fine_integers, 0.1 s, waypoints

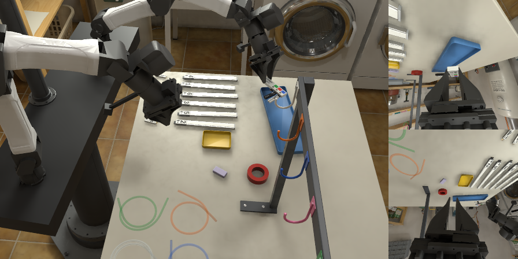R 410 -153 191, 53 17 -83, -16 98 10, 14. L 672 189 78, 50 -50 -71, 71 70 1, 23. Camera 605 -838 961, -11 65 -75, 99 17 0
40971,-15330,19067,-1668,25511,1943,1375,67199,18922,7831,9280,22037,-3700,2280

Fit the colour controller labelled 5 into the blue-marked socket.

40965,-15352,19061,-1664,25492,1953,1376,67724,18957,7386,9439,21939,-3631,1345
